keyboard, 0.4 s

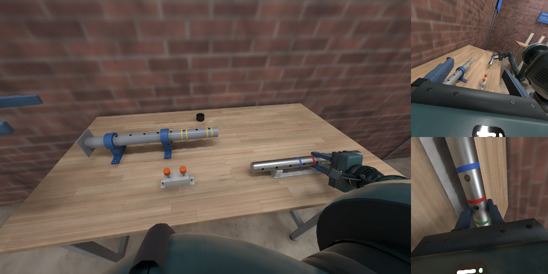R 404 391 328, -12 50 86, -6 -87 49, 35. L -368 138 237, 91 7 41, 41 -1 -91, 110. Base. Camera 432, 0 65 76, 100 0 0

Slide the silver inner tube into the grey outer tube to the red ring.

R> r10 s1 k2 x35
